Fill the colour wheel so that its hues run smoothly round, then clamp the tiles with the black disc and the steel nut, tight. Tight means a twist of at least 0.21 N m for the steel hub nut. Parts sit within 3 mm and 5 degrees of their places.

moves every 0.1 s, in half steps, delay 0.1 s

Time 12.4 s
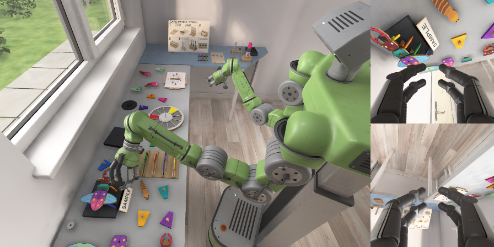C545 R551670524473577558409501457024t518480647i518520647m482520647r482480647e607662435 L443670339471581449587500451025t518520646i518480646m482480646r482520646e530642345

B540437555
B540438554
B539439553
B538441551
B535443549
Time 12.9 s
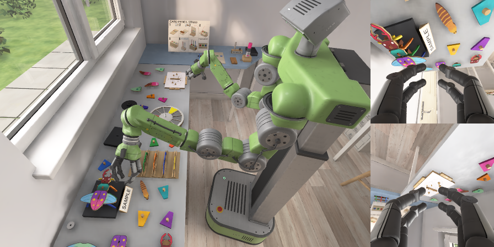C545 R511670548461577551421500439024t518480646i518520647m482520647r482480647e587662470 L445670344483581443596500471025t518520646i518480646m482480646r482520646e529642366

B534446547
B532449544
B529453540
B525458536
B522463532
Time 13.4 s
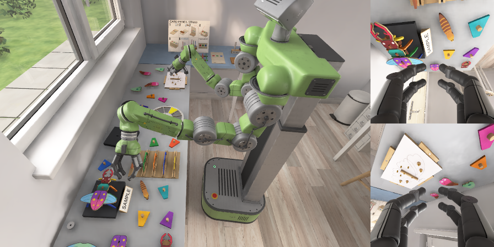C545 R478670561453577544432500427024t518480646i518520647m482520647r482480647e565662496 L446670348492581441599500487025t518520646i518480646m482480646r482520646e525642384

B519468528
B516474523
B512480517
B509486512
B505492507
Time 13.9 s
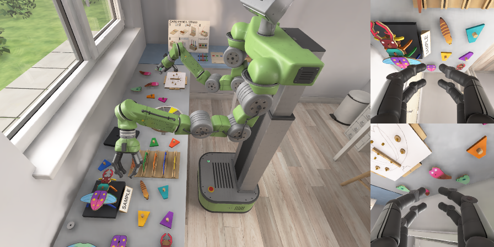C545 R460670564450577540438500421024t518480646i518520647m482520647r482480647e551662509 L447670350497581441600500495025t518520646i518480646m482480646r482520646e522642394

hold
hold
hold
hold
hold
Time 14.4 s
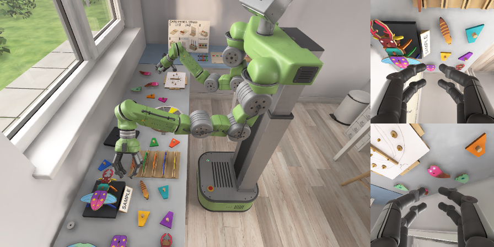C545 R459670564449577540439500421024t518480646i518520647m482520647r482480647e549662510 L447670350498581441600500496025t518520646i518480646m482480646r482520646e522642395

L515504500500502500500
L534508497502504501500
L560516494504506501500
Re498498499 L581522492504508499500e569546499
L594528491505508497500
